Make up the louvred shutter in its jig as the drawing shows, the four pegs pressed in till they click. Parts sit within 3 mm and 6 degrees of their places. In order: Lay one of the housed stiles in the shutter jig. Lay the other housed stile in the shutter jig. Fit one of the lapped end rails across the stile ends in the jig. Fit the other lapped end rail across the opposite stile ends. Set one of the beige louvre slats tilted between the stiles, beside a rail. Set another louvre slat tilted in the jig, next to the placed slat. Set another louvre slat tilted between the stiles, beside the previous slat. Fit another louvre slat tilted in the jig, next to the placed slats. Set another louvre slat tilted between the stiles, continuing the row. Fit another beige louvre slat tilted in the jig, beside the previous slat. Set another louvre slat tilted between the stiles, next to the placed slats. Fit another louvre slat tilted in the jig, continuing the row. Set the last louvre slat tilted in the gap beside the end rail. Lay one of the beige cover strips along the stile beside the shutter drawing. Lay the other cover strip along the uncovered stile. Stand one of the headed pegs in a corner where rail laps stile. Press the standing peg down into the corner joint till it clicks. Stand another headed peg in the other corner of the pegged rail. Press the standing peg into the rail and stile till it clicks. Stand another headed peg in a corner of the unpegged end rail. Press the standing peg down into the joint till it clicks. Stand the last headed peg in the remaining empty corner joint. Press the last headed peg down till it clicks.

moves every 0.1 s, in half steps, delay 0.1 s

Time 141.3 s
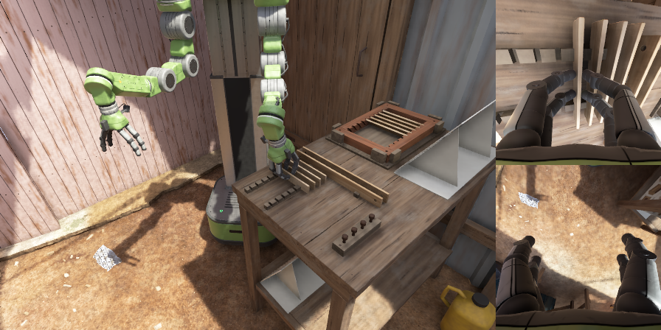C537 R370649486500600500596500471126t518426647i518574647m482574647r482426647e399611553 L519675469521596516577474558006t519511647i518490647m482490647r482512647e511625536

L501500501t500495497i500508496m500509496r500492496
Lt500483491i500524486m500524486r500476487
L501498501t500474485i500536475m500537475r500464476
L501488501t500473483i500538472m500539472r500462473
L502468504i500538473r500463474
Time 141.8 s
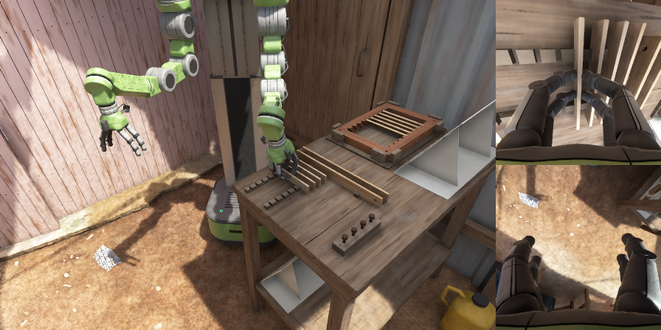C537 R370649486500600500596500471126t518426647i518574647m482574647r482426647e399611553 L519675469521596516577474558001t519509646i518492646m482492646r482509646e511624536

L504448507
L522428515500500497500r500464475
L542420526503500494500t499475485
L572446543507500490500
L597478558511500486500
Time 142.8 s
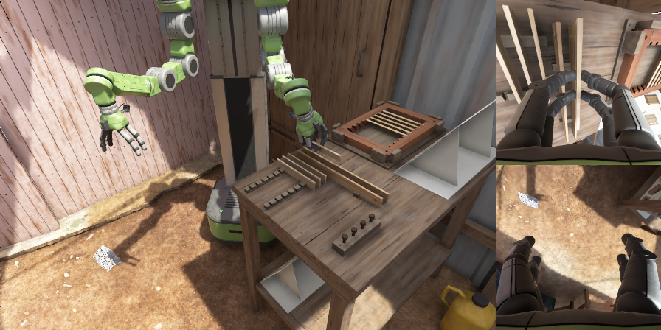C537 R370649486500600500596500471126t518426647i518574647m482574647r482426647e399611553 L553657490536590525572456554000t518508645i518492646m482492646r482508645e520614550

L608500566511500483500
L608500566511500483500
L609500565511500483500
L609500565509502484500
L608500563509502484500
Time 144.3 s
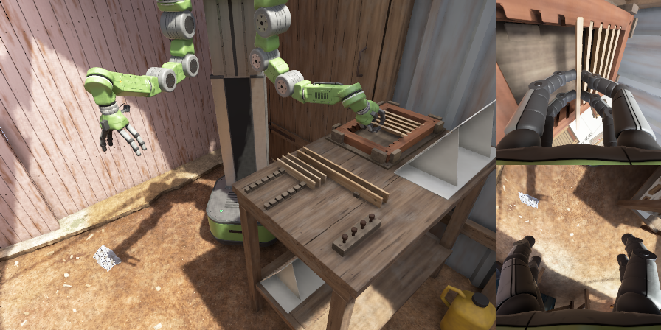C537 R370649486500600500596500471126t518426647i518574647m482574647r482426647e399611553 L616664528559571539556429543000t518508645i518492646m482492646r482508645e531628563

hold
L504506507t500475485i500539472
L509510511500500503500
L505508513
L498504511
L497502509501498501500
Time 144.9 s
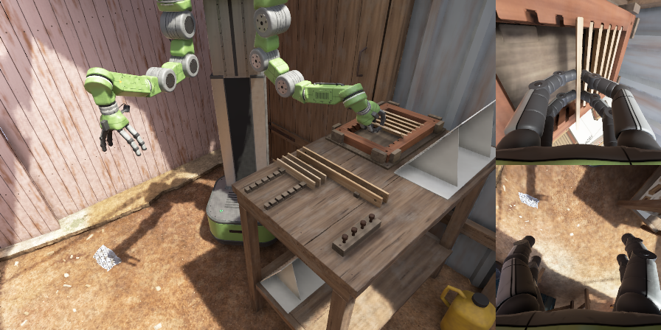C537 R370649486500600500596500471126t518426647i518574647m482574647r482426647e399611553 L617666530558571539557430543000t519508645i518492646m482492646r482508645e531629564

L502502504
L503504503503496503500
L503504503503496503500
L506508505
L512512508
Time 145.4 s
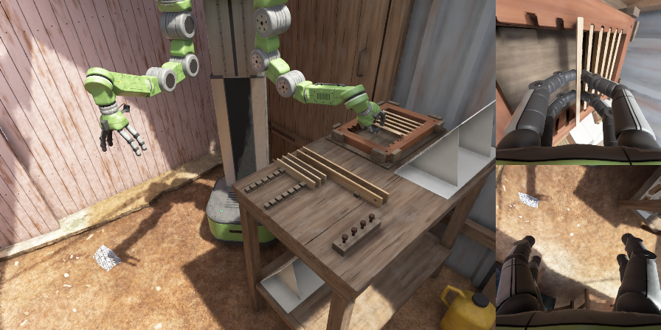C537 R370649486500600500596500471126t518426647i518574647m482574647r482426647e399611553 L618667530556571542557430542000t519508645i518492646m482492646r482508645e532628562

L514516511
L516520512
L516522512
L516520512
L507512510
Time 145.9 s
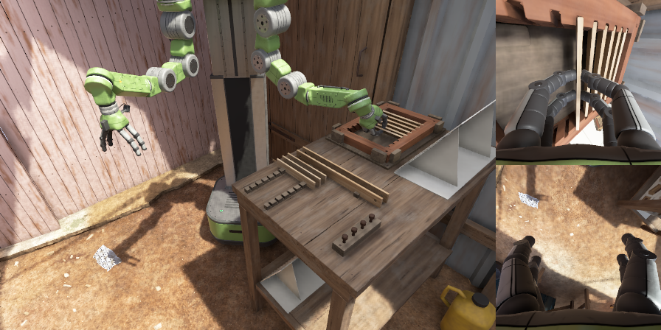C537 R370649486500600500596500471126t518426647i518574647m482574647r482426647e399611553 L622672533555572542558430543000t519508645i518492646m482492646r482508645e534630562

L502504504
hold
hold
L499498501t500481490i500531481m500531481r500472484
L499496501t500493497i500512495m500512495r500490496
Lt500501500i500499500m500499500r500500501
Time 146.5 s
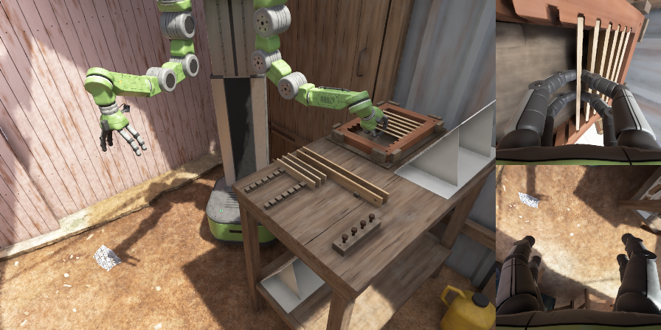C537 R370649486500600500596500471126t518426647i518574647m482574647r482426647e399611553 L623673533556572542558430543001t519508645i518491646m482492646r482509645e534631562

Lt500501500r500501500
Lt500501499i500499499m500499499r500501499
Lt500502499i500499499m500499499r500502499
Lt500503499i500498499m500498499r500503499
L497496500t500503500i500497500m500498500
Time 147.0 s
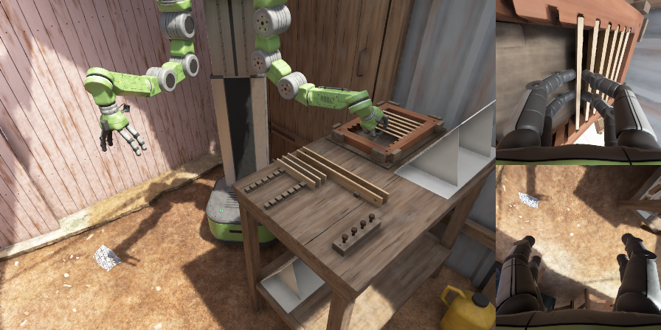C537 R370649486500600500596500471126t518426647i518574647m482574647r482426647e399611553 L623673533556572542557430543008t519512645i518488646m482488646r482512645e534631562

L487480493t500501500m500497500r500502500
L473462482t500501501i500497501m500497501r500502501
L452444469499500501500t500502502m500497501r500502502
L435436458497500503500r500502501
L416452449496500507500t500502501i500499500
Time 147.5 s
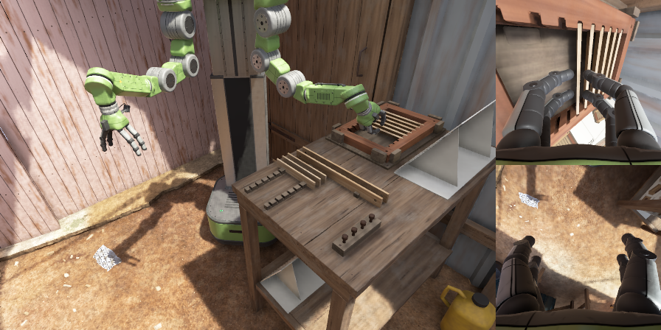C537 R370649486500600500596500471126t518426647i518574647m482574647r482426647e399611553 L613663527555572541558431543014t519515646i518485646m482485647r482515646e531627561

L402476443492498512500i500499500r500501500
L396490441491498516500
L395496439491498516500
L392498440491500516500
L392498440488500516500
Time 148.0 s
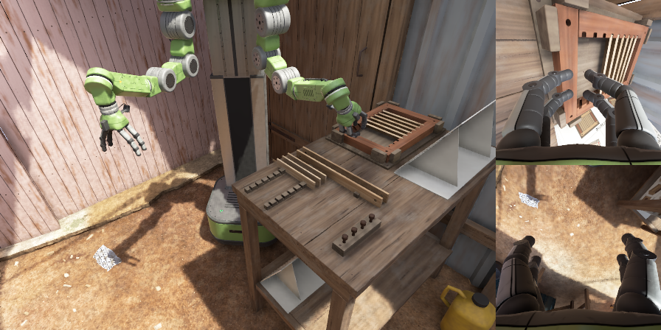C537 R370649486500600500596500471126t518426647i518574647m482574647r482426647e399611553 L586659510547581535565441548016t519516647i518484646m482484647r482516646e526622558

L394500441488498516500
L394498441489498517500
L392498440489500517500
L393498438488500516500
L392498440488500516500
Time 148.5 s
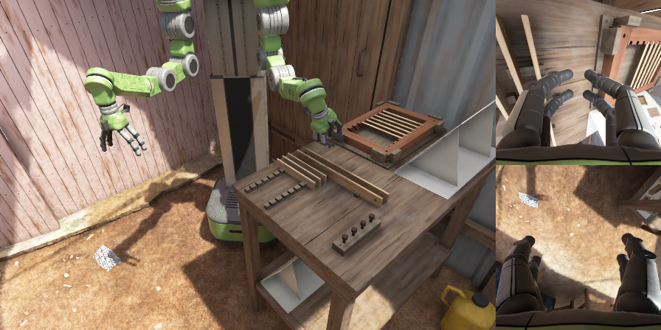C537 R370649486500600500596500471126t518426647i518574647m482574647r482426647e399611553 L557659493536590526572456554016t519516647i518484646m482484647r482516646e521617551

L394498441489500517500
L394498441489500517500
L396500441489500514500
L406514448490500513500
L424530458490500513500
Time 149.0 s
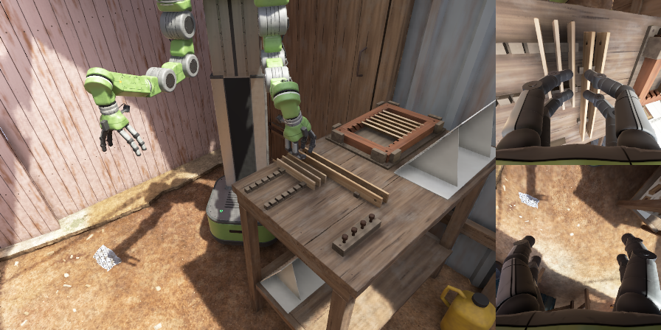C537 R370649486500600500596500471126t518426647i518574647m482574647r482426647e399611553 L530661477525595519576469557016t519516647i518484646m482484647r482516646e515616541

L457540476
L486538492
L499524501
hold
L500500503
